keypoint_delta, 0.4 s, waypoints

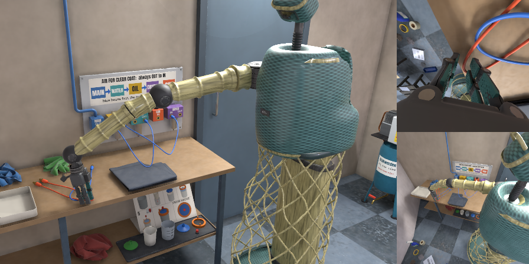R -505 942 1503, 19 98 -2, 11 0 99, 27. Base. Camera 1774, 1 36 93, 100 -3 0

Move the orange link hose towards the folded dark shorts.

R500515500500499500501499500 B501500500
